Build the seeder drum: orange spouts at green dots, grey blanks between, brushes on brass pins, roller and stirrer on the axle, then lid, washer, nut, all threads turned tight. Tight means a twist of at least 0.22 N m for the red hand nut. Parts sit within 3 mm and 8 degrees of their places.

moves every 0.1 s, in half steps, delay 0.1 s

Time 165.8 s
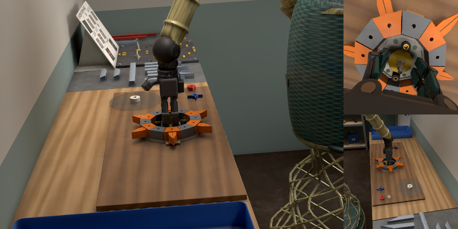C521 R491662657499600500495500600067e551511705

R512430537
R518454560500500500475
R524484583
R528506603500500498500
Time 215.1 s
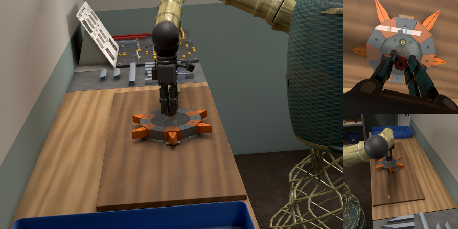C521 R492652656500600501471501404032e512559769

R500500500500606500500
R500500498500604500500e518456479
R500500498500606500500
R500500498500608500500e520454477
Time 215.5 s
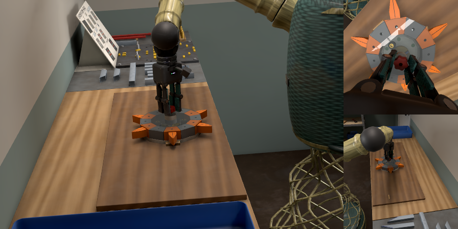C521 R492652656500600501416501445032e515552766

R500500498500610500500
R500500498500612500500e525450472
R500500498500612500500
R500500498500614500500e531446463
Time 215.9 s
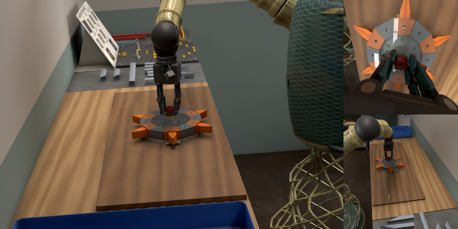C521 R492652656501600501403501525032e520542760

R500500498500614500500
R501500496498616500500e537442452
R501500496498618500500
R501500496498616500500e543444443
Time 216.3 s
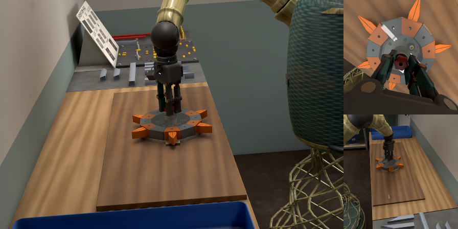C521 R492652656501600500456500590031e527530750

R501500496498614500500
R501500496498616500500e548450434
R501500496498618500500
R501500496498616500500e555456422
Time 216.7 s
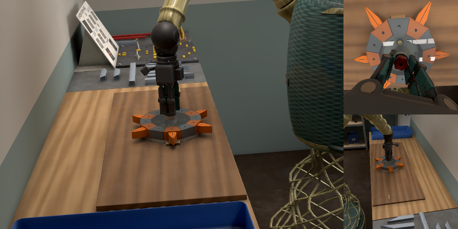C521 R492652656501600500540500591031e537518736

R501500496500616500500e555462420
R501500496500616502500
R503500496500616502500e557470411
R503500496500616500500
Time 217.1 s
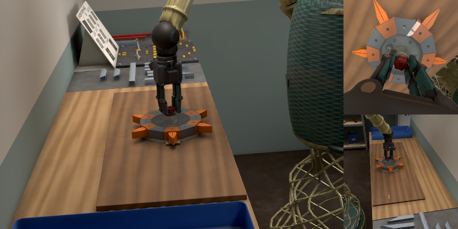C521 R492652656500600499599500517031e552508714

R503500496500594500500
R503500496500548502500
R501500496500512500500
hold
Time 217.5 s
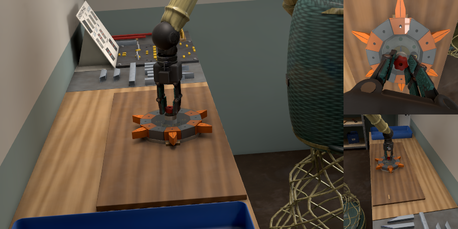C521 R492652656500600500597500474031e558506704

hold
R500500500500500500500
hold
hold
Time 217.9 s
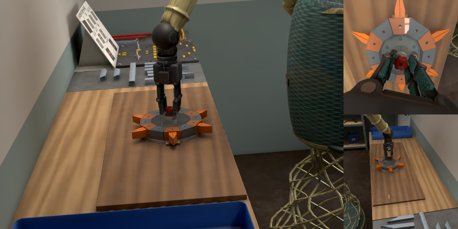C521 R492652656500600500596500473031e558506704

hold
R500500498500498500511
hold
R500500498500500500500
hold
R502500500500484500500
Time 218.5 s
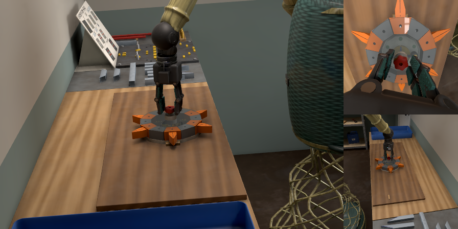C521 R492652656500600500596500474043e558506704

R502500500500440502500
R500500500500402502500e456512575
R500500500500388500500
R500500500500384500500e441528591
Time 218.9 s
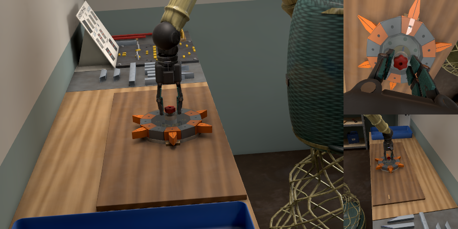C521 R492652656499600499599501513043e553507712

R500500500500384500500
R500500500502384500500e444542587
R500500500502384500500
R500500500500386500500e447550578
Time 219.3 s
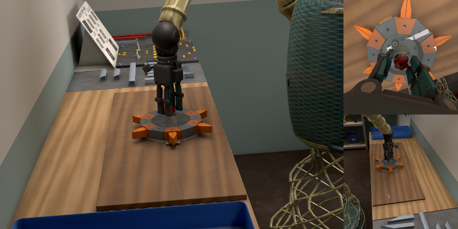C521 R492652656500600499553500585043e541515731

R500500500500384500500
R500500502500384500500e451558568
R500500500500386500500e454562563
R500500500500384500500
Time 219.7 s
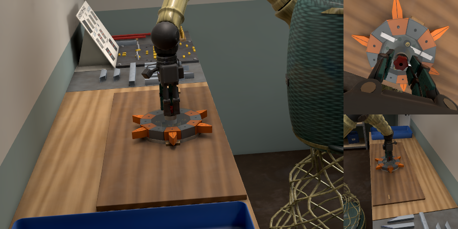C521 R492652656501600500459501591043e528529750

R500500500500384500500e461558548
R500500498502386500500e462560542
R500502500502388500500
R500502500500388500500e472554534
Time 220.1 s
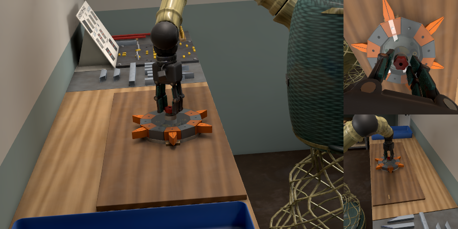C521 R492652656501600501404501528043e520542759

R500500500500390500500
R500500500500390500500e477550526
R500500500500392500500
R500502500500394500500e480548523
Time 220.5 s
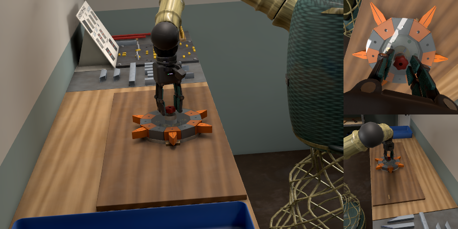C521 R492652656500600501410501457043e516550764

R500500500500394500500
R500500500500394500500e483544515
R500500498500394502500e485544516
R502502498500394502500
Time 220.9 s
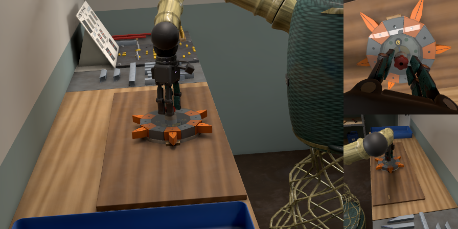C521 R492652656500600501477501403043e512562770

R502500500500416500460e490530510
R500500500502456500460
R500500500500488500464
hold
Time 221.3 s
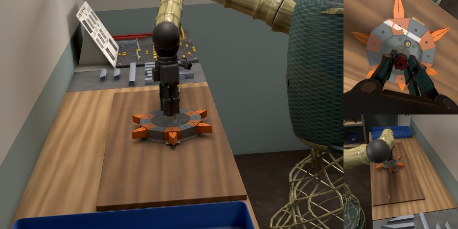C521 R492652656499600500527501404030e510565771

R500502500500522500500
R500502500500562500500e506480491
R500502500500594500500
R500502500500606500500e513462486
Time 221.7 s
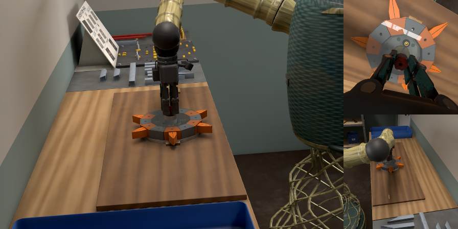C521 R492652656499600500497500400030e512561769

R500502500500608500500
R500500500500606500500e515462482
R500500500500606500500
R500500500498608500500e520456481
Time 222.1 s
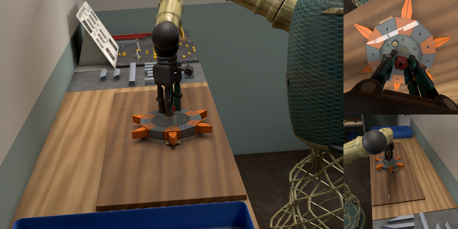C521 R492652656500600501433501425030e514555767

R500500500498610500500
R500500500500610500500e523452474
R500500498500610500500
R500500498500614500500e526448468
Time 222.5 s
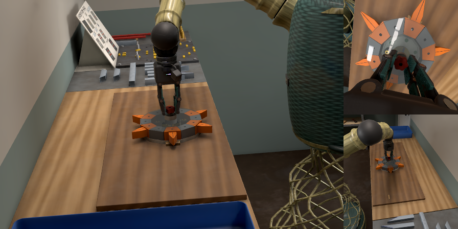C521 R492652656501600501400501497030e519545762

R500500498500616500500
R500500498500616500500e534444457
R500500498500616500500
R500500498498616500500e540444448
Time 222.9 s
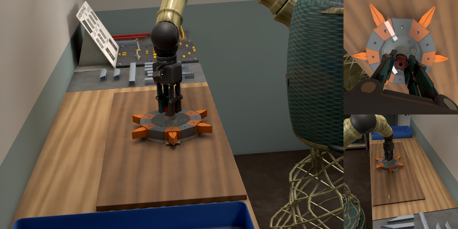C521 R492652656501600500441500581030e527530751

R500500498500616500500
R501500496500616500500e546446435
R501500496500616500500
R501500496498616500500
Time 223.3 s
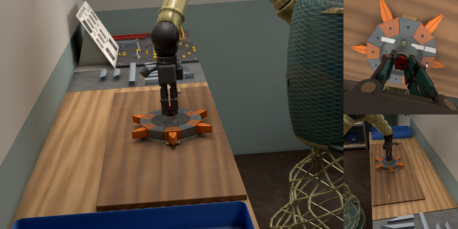C521 R492652656501600500513500599030e534521741

R501500496500616500500e555454420
R501500496500616500500
R503500496500616500500e556466413
R503500496500618500500
